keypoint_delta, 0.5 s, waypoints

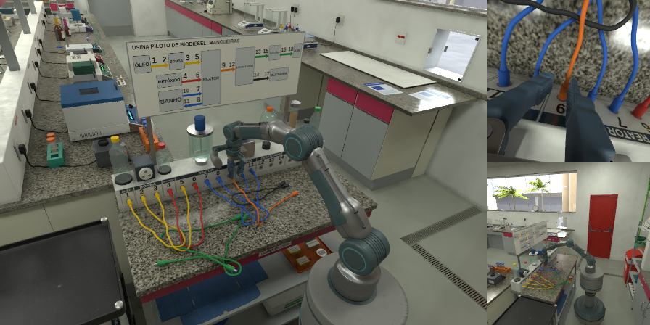R -18 878 1212, -2 100 5, -90 0 -43, 27. Base. Camera 962, 2 55 83, 100 -4 0

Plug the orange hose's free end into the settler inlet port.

R671471476489502479481494529
